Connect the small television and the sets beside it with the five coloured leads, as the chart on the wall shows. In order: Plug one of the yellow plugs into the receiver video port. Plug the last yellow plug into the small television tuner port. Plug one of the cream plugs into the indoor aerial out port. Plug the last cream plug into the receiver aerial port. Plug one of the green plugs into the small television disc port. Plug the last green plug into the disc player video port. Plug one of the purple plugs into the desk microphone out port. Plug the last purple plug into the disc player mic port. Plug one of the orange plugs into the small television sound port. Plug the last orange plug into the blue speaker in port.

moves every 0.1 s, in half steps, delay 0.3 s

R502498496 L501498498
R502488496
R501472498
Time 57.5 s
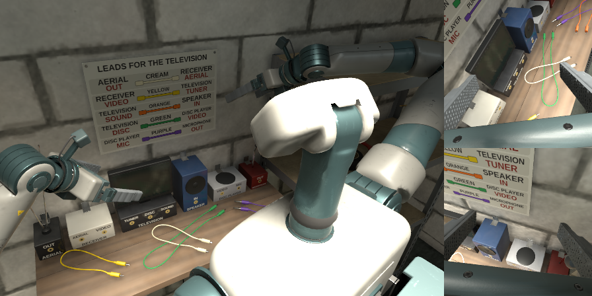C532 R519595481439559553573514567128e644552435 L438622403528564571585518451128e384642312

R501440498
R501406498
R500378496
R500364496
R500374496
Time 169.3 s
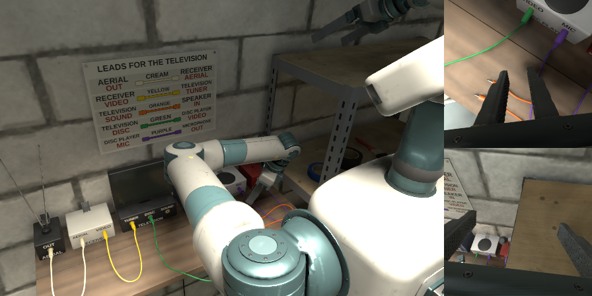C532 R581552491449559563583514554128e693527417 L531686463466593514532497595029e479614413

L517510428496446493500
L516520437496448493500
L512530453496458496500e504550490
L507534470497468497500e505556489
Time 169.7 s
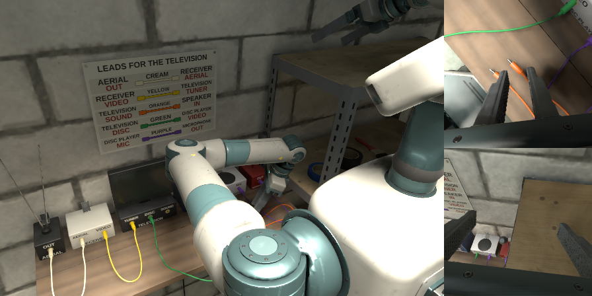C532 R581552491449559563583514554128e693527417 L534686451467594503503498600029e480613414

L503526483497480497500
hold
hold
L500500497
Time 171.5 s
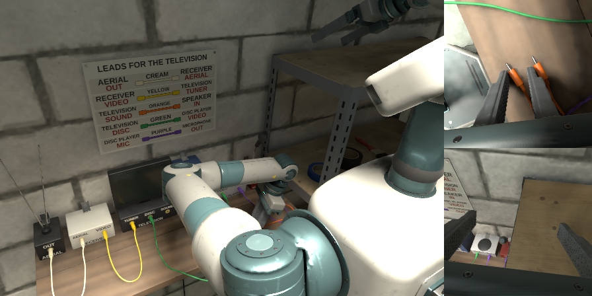C532 R581552491449559563583514554128e693527417 L532704443471595494478500597029e477628409

L500498497500502500471
hold
hold
hold
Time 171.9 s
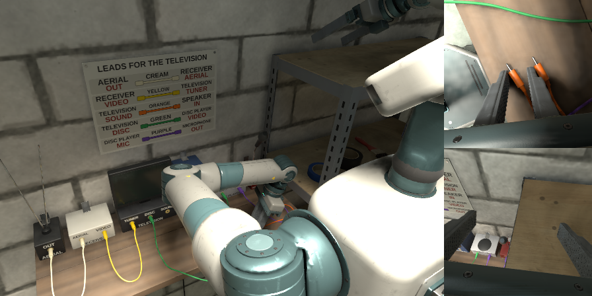C532 R581552491449559563583514554128e693527417 L532704443471595494478500597029e477628409

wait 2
L500486497
L499470499
L499442499501504501500
L497418500501510504500
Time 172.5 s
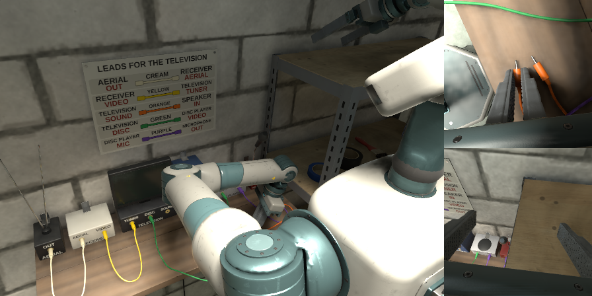C532 R581552491449559563583514554128e693527417 L532704443471595494478500598011e477628409

L499392510502522510500e509412528
L499374521503532514500e521360539
L501360534503540517500e532324542
Re497500503 L499352541503544520500e542306535
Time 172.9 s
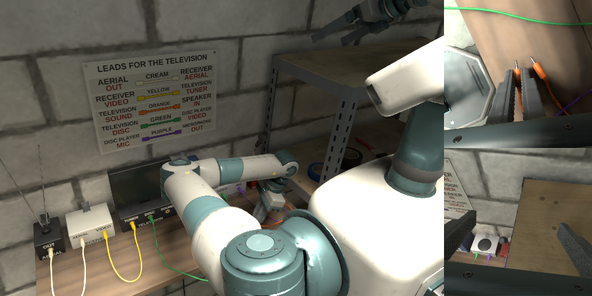C532 R581552491449559563583514554128e693527417 L532698443470595495480499598011e476624410

L501348545503548520500e543320522
L501346548503550523500e548328510
L502346549503550523500e548336499
L504344551505550521500e541350489
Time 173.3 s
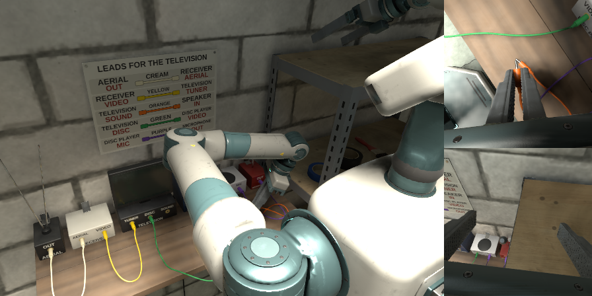C532 R581552491449559563583514554128e693527416 L532678448462593503499496600011e479601416

L505344552505550521500
L507344551505550521500
L502344549506548523500e525378468
L497342544507546521500e520370459
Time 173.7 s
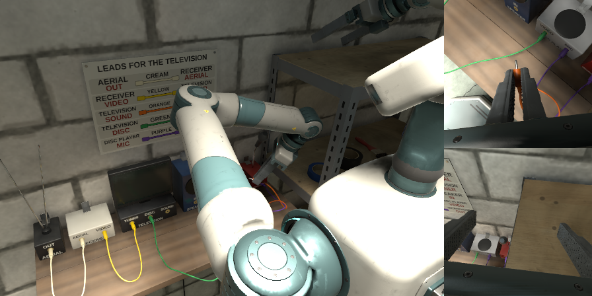C532 R581552491449559563583514554128e693527416 L532655456454588516526496597011e486575416

L486342531507542518500e502376449
L475344517509538514500e478392442
L463346506509532511500
L453346499510530510500
